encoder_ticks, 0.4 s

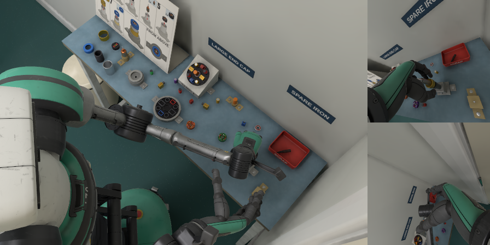R joints 17 13 -20 139 22 -83 110, 436 -11 378, 34 92 -22, 80 -40 -44, 96, tips 15 -12 123, 21 106 124, 4 106 125, -13 107 122, -28 104 102. L joints 34 6 -34 84 -16 -107 84, 527 147 109, 0 1 -100, -48 -88 -1, 33, tips 15 -23 124, 24 -71 125, 7 -71 125, -10 -40 66, -21 -40 59. Torso joints 389. Base. Camera 320 -202 1166, 2 41 -91, 99 -11 -3
2242,2199,1821,3630,2303,1109,3305,96,15,-12,123,21,106,124,4,106,125,-13,107,122,-28,104,102,2430,2120,1656,3000,1870,826,3004,33,15,-23,124,24,-71,125,7,-71,125,-10,-40,66,-21,-40,59,389,0,0,2048

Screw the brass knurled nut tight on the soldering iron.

2242,2199,1821,3630,2303,1109,3304,96,15,-12,123,21,106,124,4,106,125,-13,107,122,-28,104,102,2429,2120,1656,3000,1870,826,3004,18,15,-30,124,24,-62,125,7,-62,125,-10,-40,66,-21,-40,60,389,0,0,2048
